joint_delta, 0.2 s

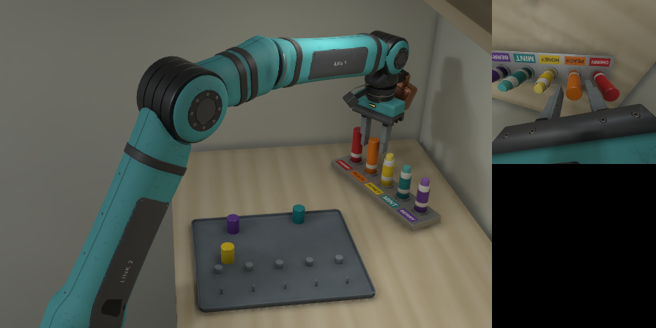R joints -49 27 73 0 79 -1, 625 656 99, 0 0 -100, -77 64 0, 42. Camera 486 -692 823, -10 86 -51, 99 12 0

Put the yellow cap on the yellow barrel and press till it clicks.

R500498488500514500500
